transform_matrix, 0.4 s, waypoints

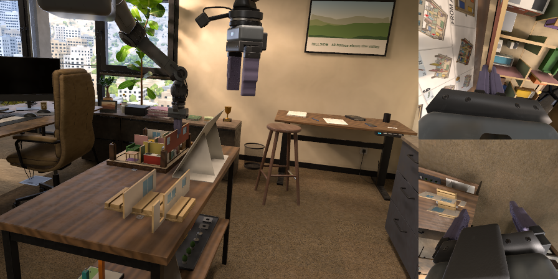R 367 -388 480, 0 0 -100, 0 -100 0, 94. L 363 552 158, 0 0 -100, -89 46 0, 6. Base. Camera 143 -1060 544, 23 94 -25, 97 -22 5
right matrix: 1.000 0.000 0.000 0.367 0.000 -1.000 0.000 -0.388 0.000 0.000 -1.000 0.480; gripper: 0.094
left matrix: -0.459 -0.888 -0.002 0.363 -0.888 0.459 0.000 0.552 0.001 0.002 -1.000 0.158; gripper: 0.006
base: 0.000 0.000 0.000

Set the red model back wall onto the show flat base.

left matrix: -0.472 -0.882 0.003 0.362 -0.882 0.472 0.004 0.552 -0.004 -0.001 -1.000 0.119; gripper: 0.000
base: 0.000 -0.001 0.000
